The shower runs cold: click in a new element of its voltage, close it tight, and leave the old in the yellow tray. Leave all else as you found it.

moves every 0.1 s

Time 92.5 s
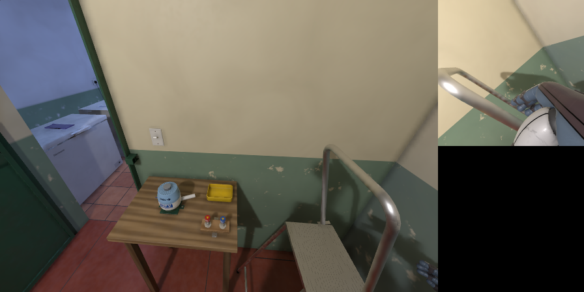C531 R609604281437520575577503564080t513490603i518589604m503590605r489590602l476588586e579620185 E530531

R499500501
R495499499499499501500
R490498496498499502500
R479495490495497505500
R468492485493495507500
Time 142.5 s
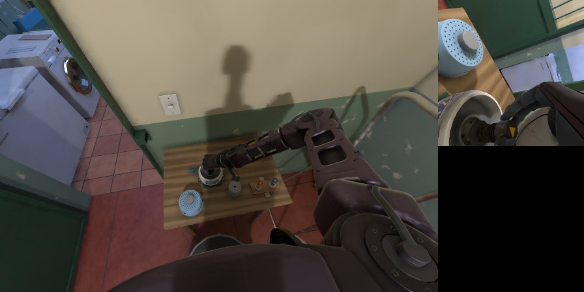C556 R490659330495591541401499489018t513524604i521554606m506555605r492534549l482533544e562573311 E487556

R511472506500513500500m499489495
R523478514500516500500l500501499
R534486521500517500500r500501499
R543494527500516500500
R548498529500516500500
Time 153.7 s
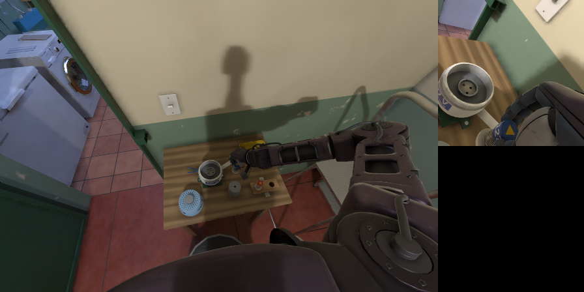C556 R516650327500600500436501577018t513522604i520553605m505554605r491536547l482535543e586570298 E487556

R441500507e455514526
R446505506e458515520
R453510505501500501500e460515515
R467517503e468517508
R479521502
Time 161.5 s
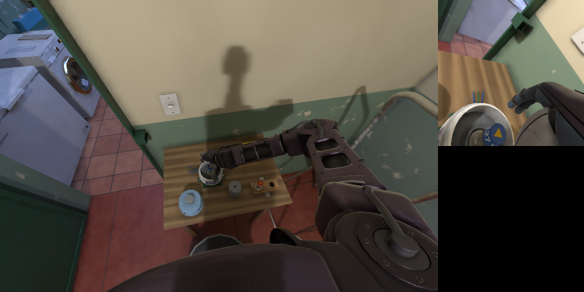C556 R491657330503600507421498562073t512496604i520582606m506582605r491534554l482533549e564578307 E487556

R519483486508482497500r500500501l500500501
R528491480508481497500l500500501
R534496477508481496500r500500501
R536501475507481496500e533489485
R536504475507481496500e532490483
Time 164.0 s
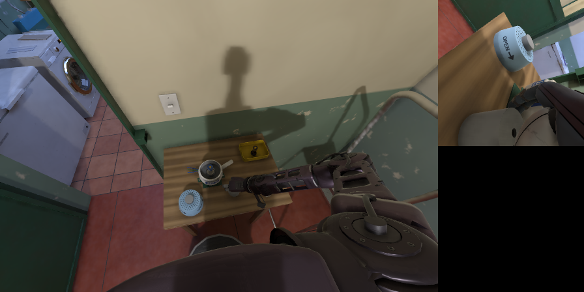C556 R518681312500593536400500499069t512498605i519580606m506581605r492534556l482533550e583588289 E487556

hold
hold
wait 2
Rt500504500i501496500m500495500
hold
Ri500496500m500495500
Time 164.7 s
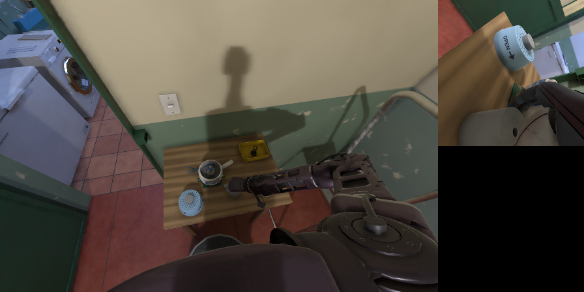C556 R518681313500593536400500499062t512502605i520577606m506576605r492534556l482533550e583589289 E487556

Rt500503500i500496500m500495500
Rt500503500i500496500m500495500
Rt500503500i500496500m500495500
Rt500503500i500496500m500495500
Rt500503500i500496500m500495500
Rt500499500i500496500m500501500
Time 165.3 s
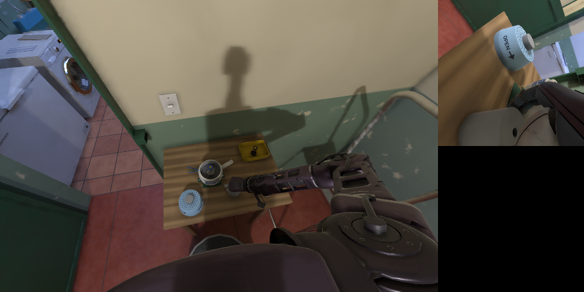C556 R518681313500593536400500499053t513504605i520571606m506570605r492534556l482533550e583589289 E487556

R499500499i500495500m500501500
Rt500507500i500498500m500497500r500500499
Rt501522498i499493499m499489498r500500498l501500498
Rt502534494i499487498m499484496
Rt503534493i499484497m499484495r500500497
R499499500t503535492i499482497m500482495l501500498
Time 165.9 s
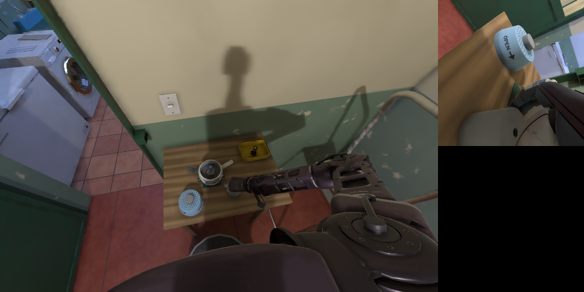C556 R518681313500593536400500499049t513507605i520569605m505569605r492534554l482533548e583589289 E487556

R499495500i498482497r500500498
R499489500500499500500r500500498l501500498
R499476500t502534492r500500498l500500498
R499463499500498500500
R498452500500497500500r500500498l500500498e509457519
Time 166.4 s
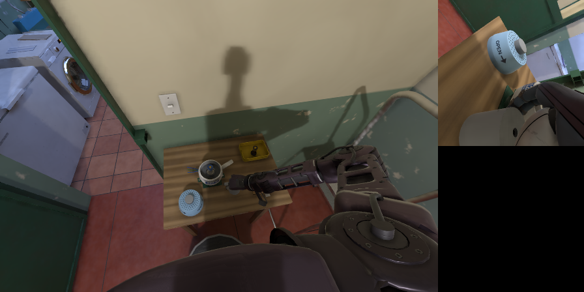C556 R518673313499593536400500497049t513507605i520569605m505569605r492534551l482533546e586582292 E487556

R495446501500496500500e507452520
R492444504500496500500
R488446506499497500500r500501498l500501499
R481453511499497500500
R473463515500496499500
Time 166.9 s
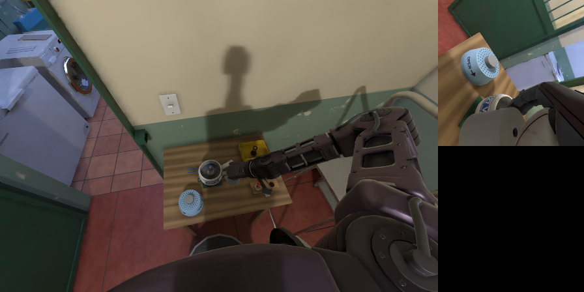C556 R515650314497593536400500492049t513507605i520569605m505569605r492534548l482533544e586560301 E487556

R464479521500496499500
R456490526500496500500
R454499528500497500500
R457504525500497500500
R467512519500498500500
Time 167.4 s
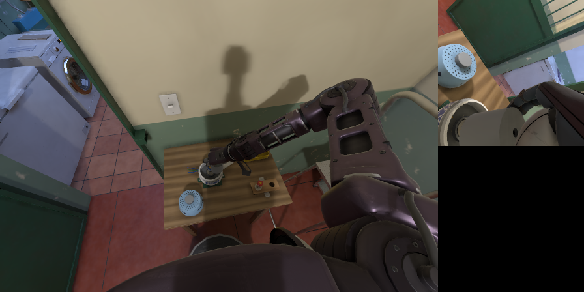C556 R495643327495593536401501486049t513507605i520569605m505569605r492534548l482534544e567555313 E487556

R478521511
R490529504
R496532501501499500500
R500530499
R500525499
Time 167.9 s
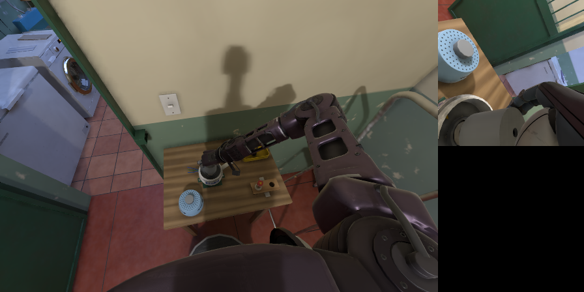C556 R490655330495593535401501484049t513507605i520569605m505569605r492534548l482534544e559566314 E487556

R499516498
R499510498
hold
hold
hold
R499500499t502540489i498480496m500479494r500501499l500501499
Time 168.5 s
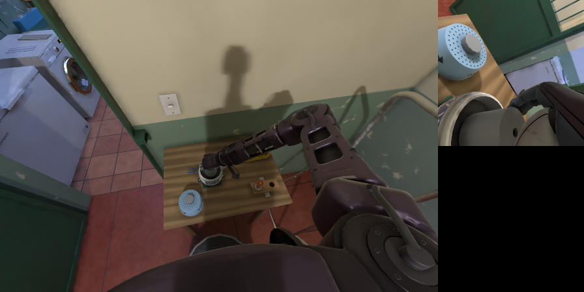C556 R490661330495593536401501484049t513507605i520569605m505569605r492534548l482534544e559571312 E487556

R499502499t503546485i498476495m500476493
R499504499t503547483m499476492
R500506499i498475494m499475492r499501500
R500506499
R499506499
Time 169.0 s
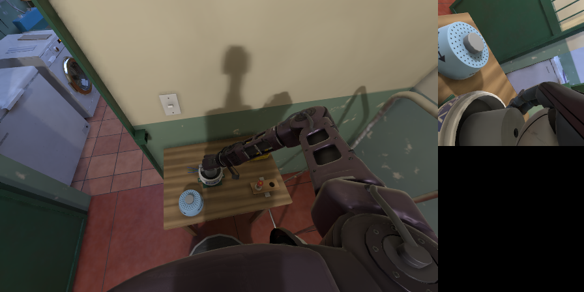C556 R490663330495593536401501484048t511508604i521569605m506569605r491536547l482535543e559573312 E487556

R500506500
R500507499t506547483
R500509499
R500511500
R501512500
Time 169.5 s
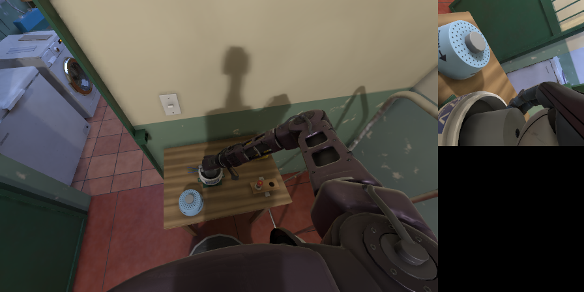C556 R489665331494593536401500484048t509507604i521567605m506568605r491536547l482535543e558575312 E487556

R501513501
R501515501
R501515501
R500501502499500499500
hold
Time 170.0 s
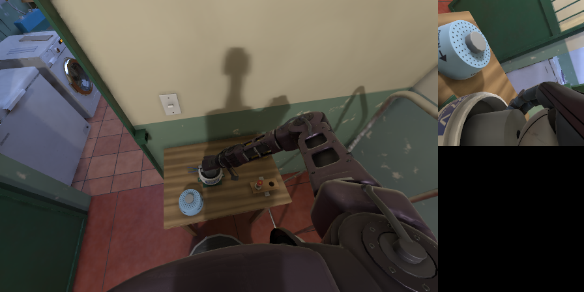C555 R489665331494593537401500484048t508506604i520567605m505568604r491536547l482535543e558575312 E487556

hold
hold
hold
hold
R501502501t505542488i497481496m499480494
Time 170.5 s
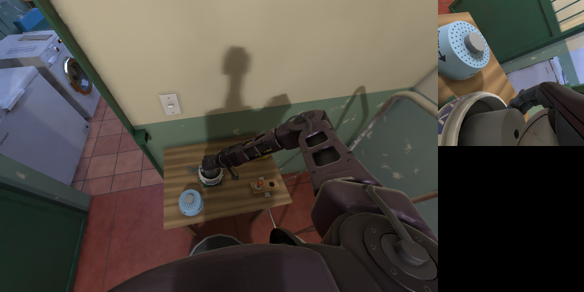C556 R489664330494593536401500484048t510506604i521567605m506568605r491536547l482535543e559574312 E487556

R501500500t504536492i497484498m499483496
R501497500t503532494i498487498m499485496
R501496501t503528496i498488499m499486497
Rt502526497m499487497
Rt502523497i498488499
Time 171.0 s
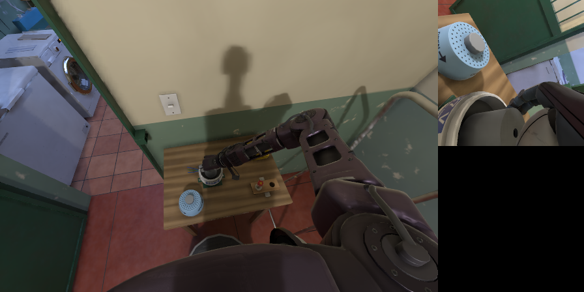C556 R490664330494593535401500483050t510507604i521569605m505569605r491536547l482535543e559573311 E487556

Rt501522497
Rt501521497m500487497
R499499499500500500500t500520498i499488499
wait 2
R500499499
R499499499
hold
Rt499521497i499490498
hold
Ri499491499m500489498
